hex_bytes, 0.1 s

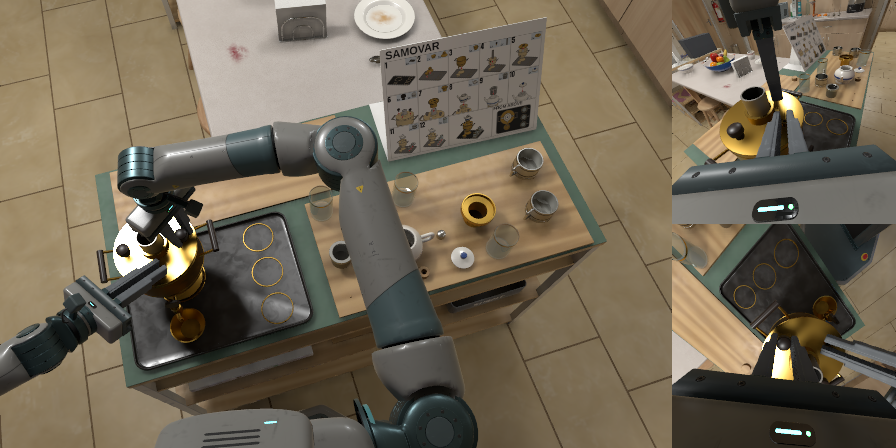R -322 1061 459, 0 100 0, -54 0 -84, 24. L -363 1066 386, 56 43 71, 79 0 -62, 11. Base. Camera 1294, 0 91 41, 100 0 0

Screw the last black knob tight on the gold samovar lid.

7FF80080D7FF80694CDB0800800800800800800FFF800800800
